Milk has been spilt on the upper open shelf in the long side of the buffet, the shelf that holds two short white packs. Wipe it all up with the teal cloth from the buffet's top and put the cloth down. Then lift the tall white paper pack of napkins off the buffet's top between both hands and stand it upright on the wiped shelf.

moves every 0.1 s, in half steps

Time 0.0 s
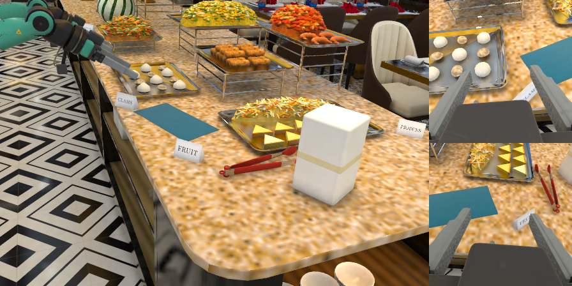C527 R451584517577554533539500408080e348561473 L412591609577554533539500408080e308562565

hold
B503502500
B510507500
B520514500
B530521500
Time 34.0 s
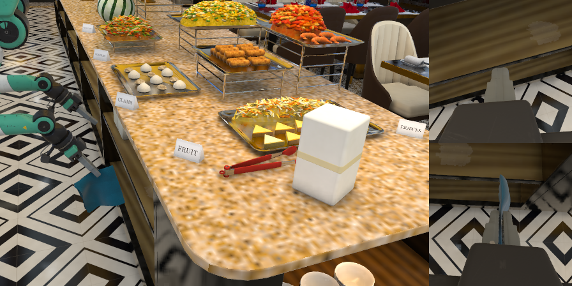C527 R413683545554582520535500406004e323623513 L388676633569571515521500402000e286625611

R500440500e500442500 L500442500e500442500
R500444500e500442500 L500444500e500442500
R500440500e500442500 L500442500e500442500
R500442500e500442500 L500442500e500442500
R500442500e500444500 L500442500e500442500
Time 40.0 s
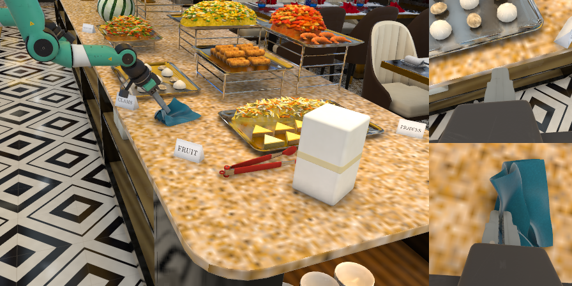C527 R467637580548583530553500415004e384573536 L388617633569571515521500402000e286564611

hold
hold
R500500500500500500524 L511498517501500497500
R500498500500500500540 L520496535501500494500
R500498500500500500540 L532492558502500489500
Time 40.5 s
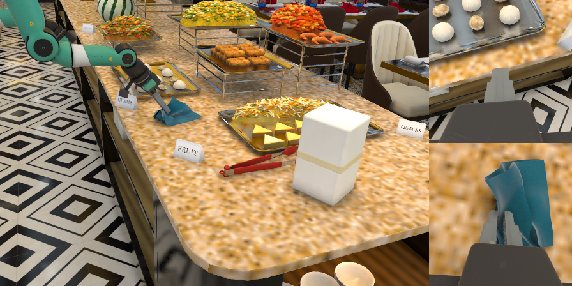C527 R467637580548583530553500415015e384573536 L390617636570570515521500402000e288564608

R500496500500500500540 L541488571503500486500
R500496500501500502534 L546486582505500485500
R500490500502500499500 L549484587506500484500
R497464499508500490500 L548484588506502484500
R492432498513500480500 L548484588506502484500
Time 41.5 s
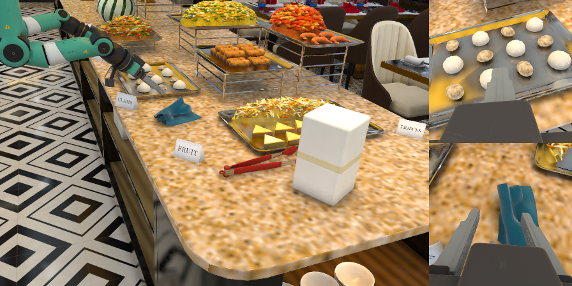C527 R459616578561567542557500418056e367576529 L408611670584551518519502402000e319575609

R426458543515494486476 L548486588505500485500
R424472582516502487500 L545486585505500485500
R429482610518506488488 L544486579506500487500
R432486630520508487500 L538488566504500488500
R433488639523508488491 L530490554503500491500
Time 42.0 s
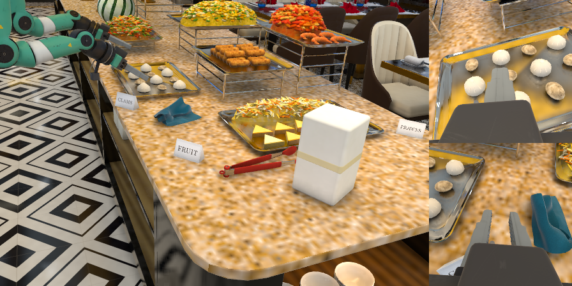C527 R446612592567558547555504417023e359575522 L416609684588543519519503402000e328576622

R430488643523510488500 L518494536
R430488643525510486494
R432490642523510488500
R433490636523510488494
R439490623521508489500
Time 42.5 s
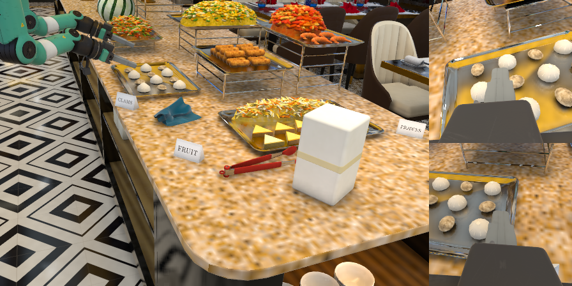C527 R432610622576543549549512414000e367576532 L418608689589541519519504402000e330575626

R449490602518506491500
R465492568
R482496535506502498500
hold
hold
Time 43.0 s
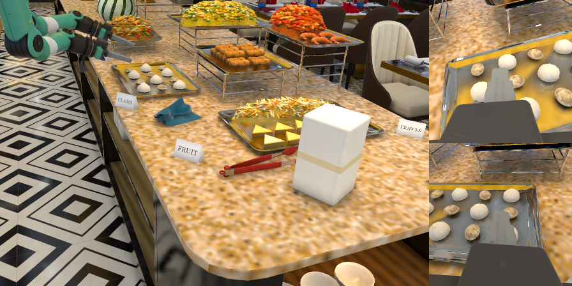C527 R426609633579537550547516413000e368574543 L418608689589541519519504402000e330575626

hold
R500500500
B501498498
B504494490
B509488479
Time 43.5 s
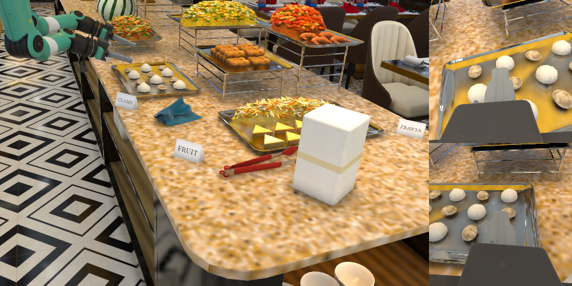C527 R427609632579537549546517413000e368574543 L420608687590541518518504402000e332575626

B515482466
B519476455
B523470446
B527464437
B530460430
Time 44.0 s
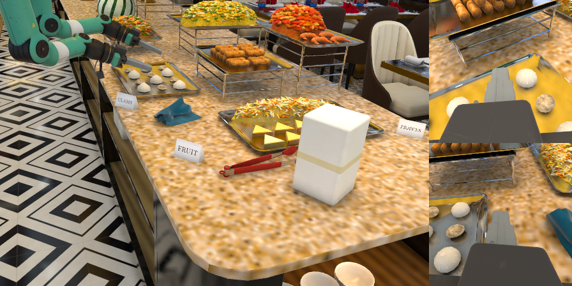C527 R449609609586537536532517407000e377574531 L451608666591541503502504400000e354575619

B532457423
B533454419
B534452416
B535452416
B535453417
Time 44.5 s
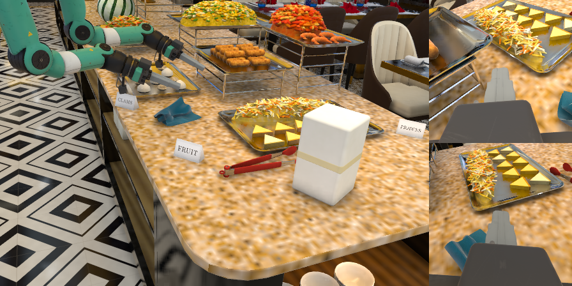C527 R481609557593537507501517401000e387574508 L501608610588541475471504404000e390575599

B533454419
B531456423
B529460429
B527465437
B524470445
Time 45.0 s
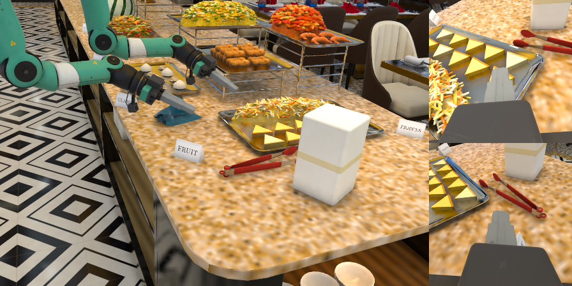C527 R494609509591537484476517404000e390574484 L526608556579541454448504415000e417575571

B520475455
B515481466
B510488477
B505494489
B507499497
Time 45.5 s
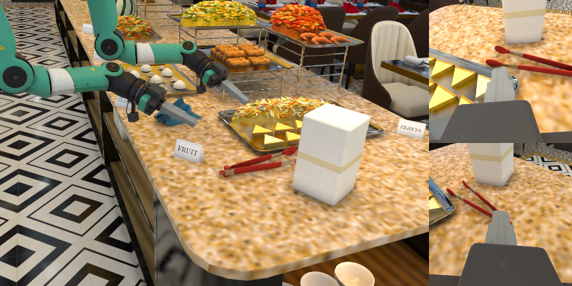C527 R495609492590537476468516407000e390574474 L531608535574541447440504420000e426575558

B518500501
B535501500
B550500500
B558500500
B560500500
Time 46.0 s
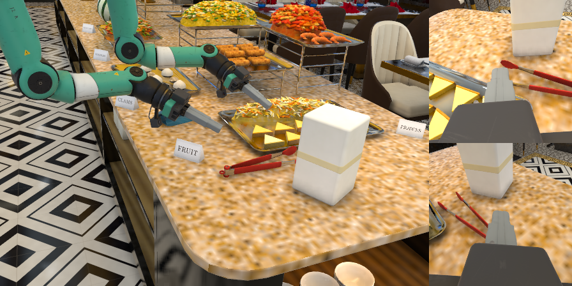C527 R512609485590537476468516407000e406574467 L548608528574540447441504420000e442575551

B557500500
B549500500
B536499500
B519499500
hold
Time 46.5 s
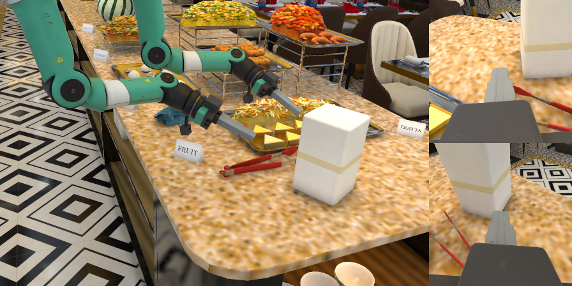C527 R532608475590537476468516407000e427574458 L568608518574540447440504420000e463575541

hold
hold
hold
hold
R519502481500498500500 L517502482500498500500
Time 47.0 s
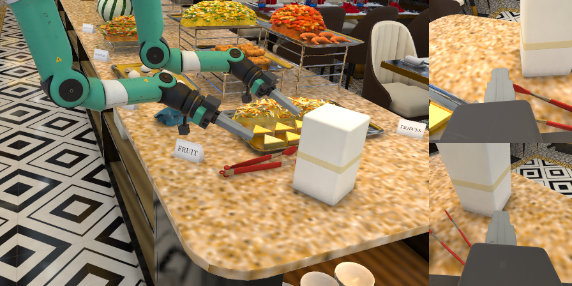C527 R531609476590537476468516407000e426574458 L567608519574541447441504420000e462575541

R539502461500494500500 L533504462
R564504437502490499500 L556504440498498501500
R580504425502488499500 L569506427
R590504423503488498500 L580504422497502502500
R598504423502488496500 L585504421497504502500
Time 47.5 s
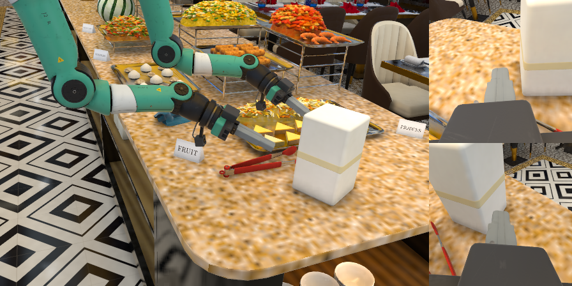C527 R543610465591537481473517405000e431573456 L578609508575540447441503419000e472574540

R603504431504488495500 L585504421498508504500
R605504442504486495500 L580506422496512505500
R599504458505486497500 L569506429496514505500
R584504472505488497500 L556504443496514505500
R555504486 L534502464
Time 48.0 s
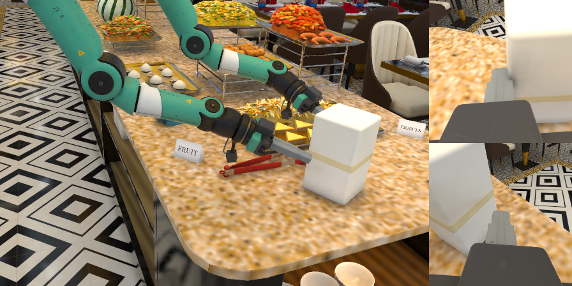C527 R564610454593534491483521404000e448567454 L594610493569540440435498424000e493566537

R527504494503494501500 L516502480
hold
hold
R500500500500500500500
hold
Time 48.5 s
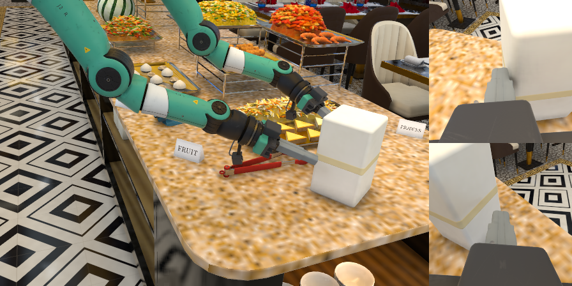C527 R567611454594535493485522404000e452565453 L596610492568541439434498425000e497563536

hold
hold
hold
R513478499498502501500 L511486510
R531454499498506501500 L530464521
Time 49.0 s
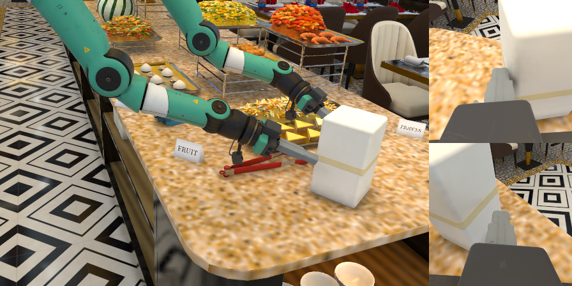C527 R567609453593535492484521404000e453565453 L596609492568541439434498425000e497563536

R553424501497508502500 L551432517500502500500
R562412503497510502500 L559414500498504501500
R559414502495510503500 L553410482
R550426501497508502500 L545420478498504501500
R532452501 L530446483
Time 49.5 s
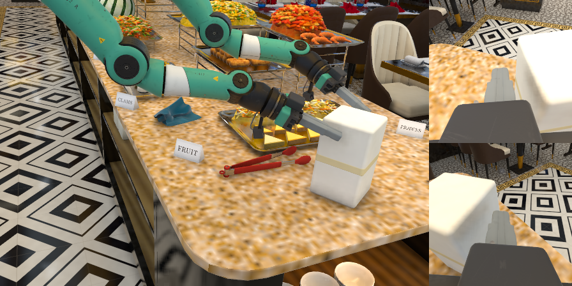C527 R577595454592536486478519404000e461559455 L605595492566541437432497426000e505557536

hold
R506490501500502500500
R500498500
hold
hold
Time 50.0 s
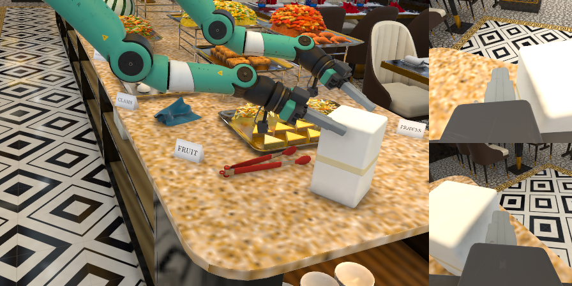C527 R579592454592536484477518405000e463557456 L607592491566541437432497427000e507555536

hold
R500504500 L500504500
R500516500e500516500 L500516500e501516502
R500536500e502534499 L500536500e503532501
R500556500e502548499 L500554500e503546501
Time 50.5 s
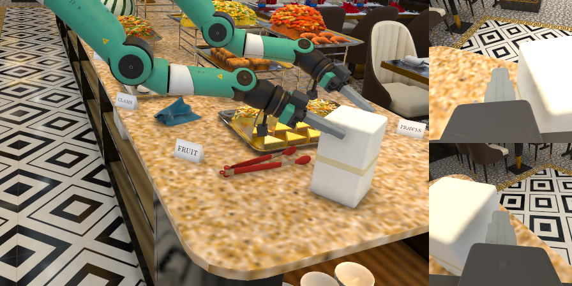C527 R579595454592536484477518405000e463559456 L607595491566541437432497427000e507556536

R500566500e504552500 L500566500e504550500
R500564500e504552500 L500564500e504552500
R500558500e503552501 L500560500e503552501
R500552500e500554500 L500552500e500554500
R500548500e500556500 L500546500e500556500
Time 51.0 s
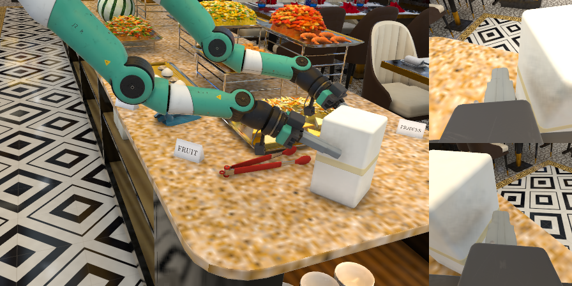C527 R579607454592536484477518405000e463569456 L608607491566541437432497427000e508566536

R500536500e497554499 L500536500e498554501
Re497536499 Le498536501
hold
hold
hold
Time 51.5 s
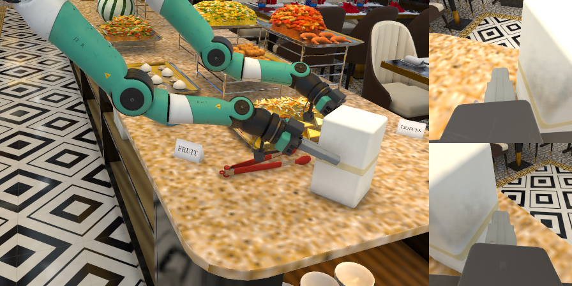C527 R579610454592536484477518405000e463576456 L608610491566541437432497427000e507573536

R508504509502492499500 L484502486498504501500
R515502519503486498500 L472502475497506502500
R519500521503486498500 L469502470
R516500521 L475500476497504502500
R514500517 L484500482
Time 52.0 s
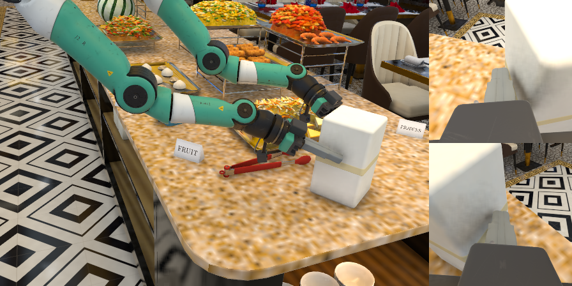C527 R581611457593535491483520404000e465574456 L604611487564540435430495429000e505576535

R511500517 L487500484
R508500512
R505500508
hold
hold
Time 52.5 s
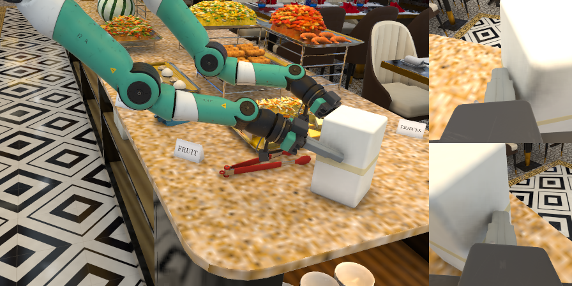C527 R583611458593535490482520404000e466572456 L603610486564540435430495428000e503577534

hold
L496500493
R504490507e503490501 L496492493e499492498
R504474507e503474501 L496476493e499476498
R504454507e500460500 L496454493e499460498
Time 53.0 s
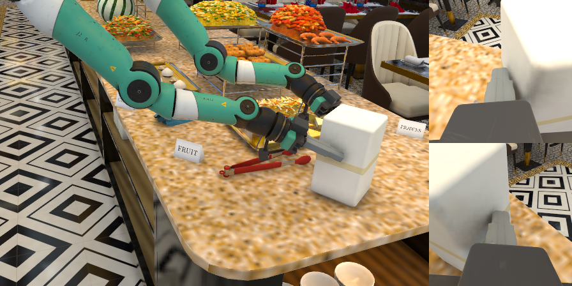C527 R582610458593536490482520404000e467572456 L602610486564540435431495428000e503576534

R504432507e497452499 L496436493e497450499
R504430507e497448499 L496434493e497446499
R503434508e500446500 L496438493e499446498
R503440508e500444500 L496444493e500444500
R503444508e503442501 L496448493e502444499
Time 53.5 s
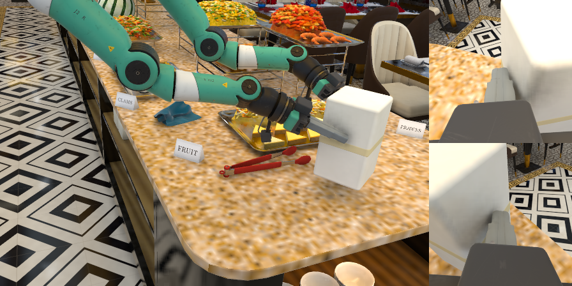C527 R582597458593536490482520404000e466562456 L602596486564540435431495428000e503566534

R504452507e506438501 L496456493e502442499
Re507452500 Le502458499
hold
hold
hold
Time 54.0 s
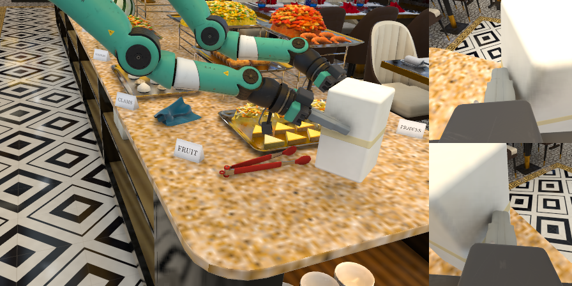C527 R582593458593536490482520404000e467554457 L602592486564540435431495428000e503559534

hold
R474494505502496499500 L463498495
R443494504502494499500 L430500495497504502500
R407498503500492500500 L393504493
R388498503499492498500 L374506493495504503500
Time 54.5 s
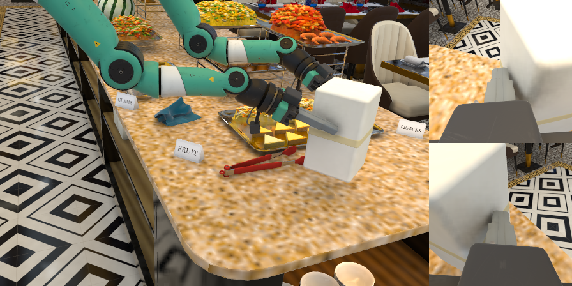C527 R573593457593537492484520403000e458561455 L592592486564540434430494428000e495564535

R383496504499492498500 L367502493495504503500
R378498503499492498500 L363502494493506504500
R378498503499490498500 L363502494493506504500
R378498503 L361504492493506504500
R380498502499492498500 L361504492493506504500
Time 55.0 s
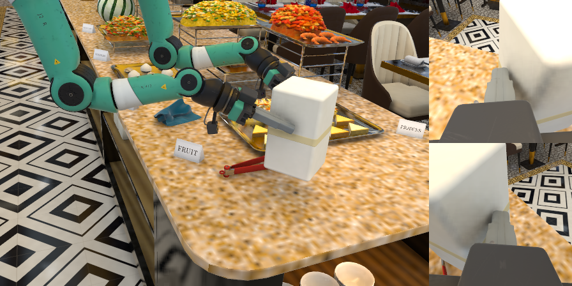C527 R551593457593537495488519403000e433573452 L569593485563540433430491429000e471574537

R380498502499492498500 L361502492
R378498503499490498500 L361502492493506504500
R377498501 L361502492
R377500501501492497500 L361504495493506504500
R378500503501492497500 L363502494493506504500
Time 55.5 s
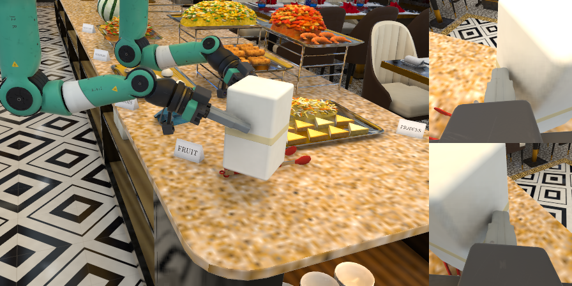C527 R524594455593537499492518402000e409576449 L540594485561539431429487431000e446576542

R380500502499490498500 L363502494493506504500
R381498501 L364502493493506504500
R391498501499492498500 L375502495
R408496502 L394502495
R441496505501494497500 L427500495497504502500
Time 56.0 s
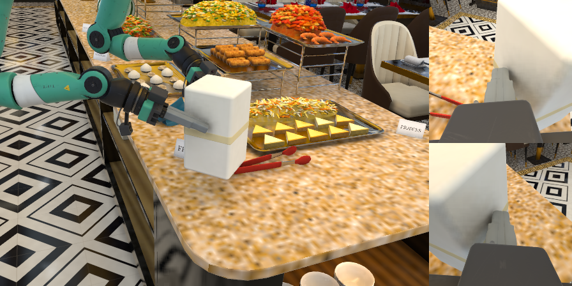C527 R502595454593538503496517401000e386571446 L516594485559538429428484432000e425569552

hold
R492496505 L484500494
hold
hold
hold
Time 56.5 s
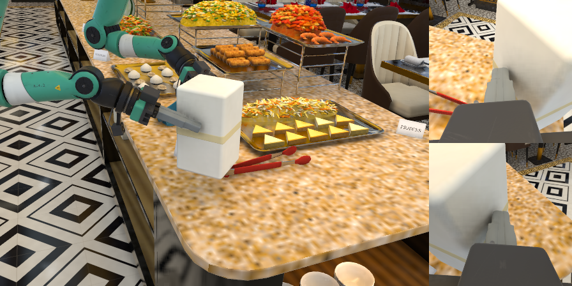C527 R499594454593538503497517401000e381569446 L513594485559537428428484432000e422567555

hold
B495500500
B483500500
B467500500
B458500500
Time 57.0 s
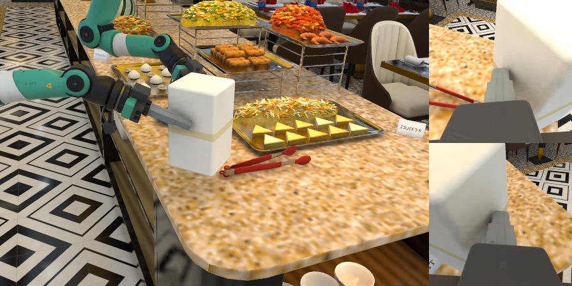C527 R494594457593537503497517401000e376569448 L508594487559537428428484432000e416567557

B460500501
B473500501
hold
B498500502
R508496505 B500500505
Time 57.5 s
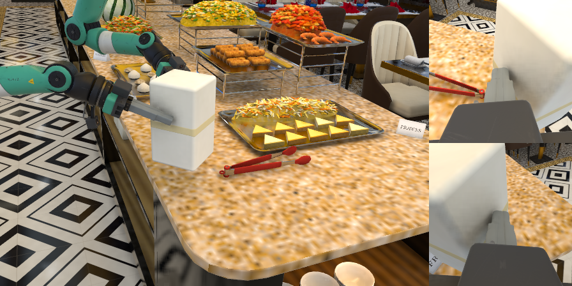C527 R483594462593537504497517401000e365569453 L497594493559537429429484432000e405567562

B497500508
B494500510
B492500512
B491499514
B491499516
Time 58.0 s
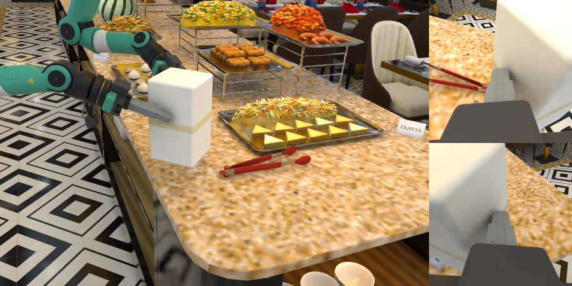C527 R482595465592537507501517401000e364569452 L495594497562537431431483430000e400567563

B490499518
B489500518
B489500518
B490500517
B491500517
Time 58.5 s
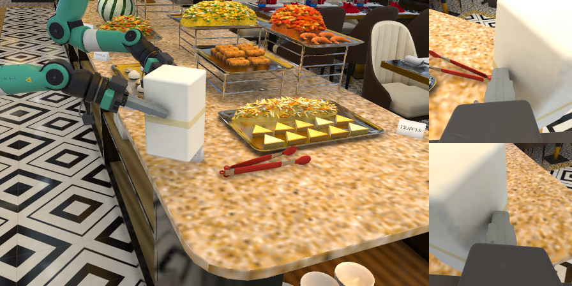C527 R479594472592537513508517402000e362569451 L490594504566537435436483425000e392567563

B491500515
B492500514
B493499511
B495499509
B497500506
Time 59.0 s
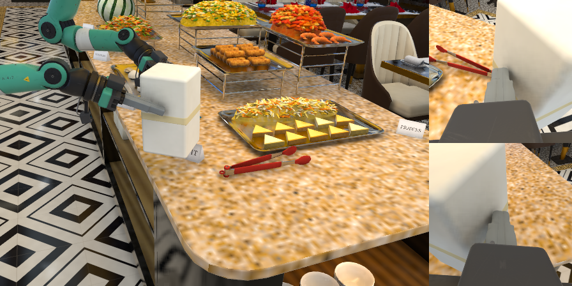C527 R477595476591537517512517402000e361569450 L486594508569537438439483422000e385567564

B498500504
hold
B499500503
B497500505
B495500508
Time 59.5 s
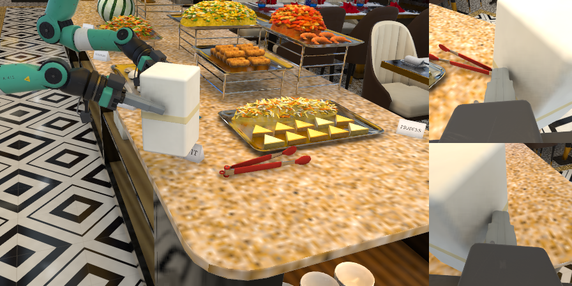C527 R476594477591537519513517402000e361569449 L485594509570537439440483422000e384567564

B494500510
B493500513
B491500515
B490500516
B490499517
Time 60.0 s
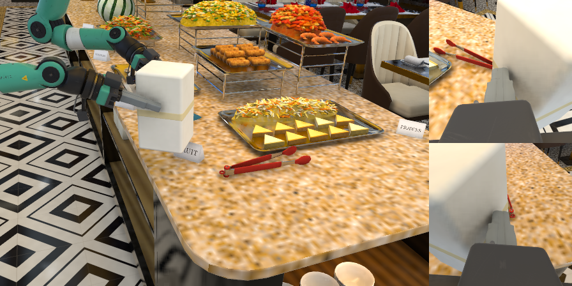C527 R474595481590537522517517403000e360569448 L481594514572538442444483419000e377567563

B490499518
B490499518
B490500518
B491500517
B491500515
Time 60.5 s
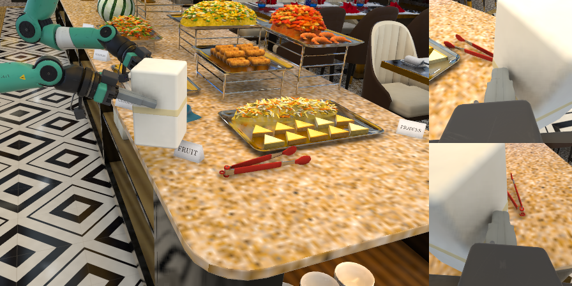C527 R470595487588537529524517404000e359569447 L475594520576537447449483415000e369567563

B492500513
B493500511
B495500509
B497500506
hold
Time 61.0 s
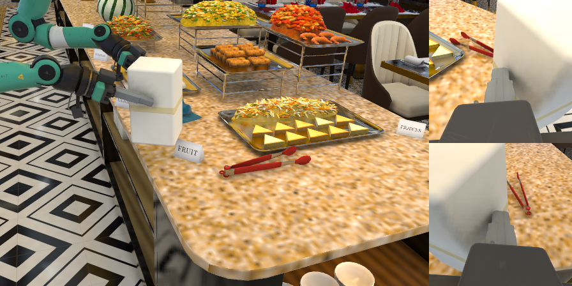C527 R468595489587537531527517405000e358569446 L472594523578537449452483414000e364567562

B499500502
B498500503
B497500505
B495500508
B494499511
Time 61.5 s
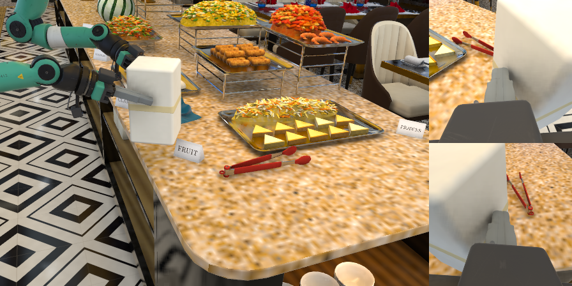C527 R467594491587537533529517406000e358569445 L471594524579537451454483413000e362567562

B492499514
B491500515
B490500516
B490500517
B490499518
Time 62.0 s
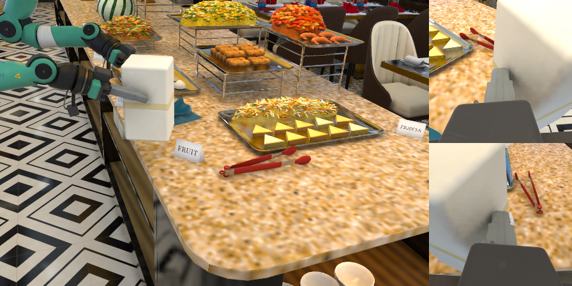C527 R463594495585537538534517407000e357569444 L465594529581537455458483411000e355567560

B490499518
B490500517
B491500516
B492500515
B492499514
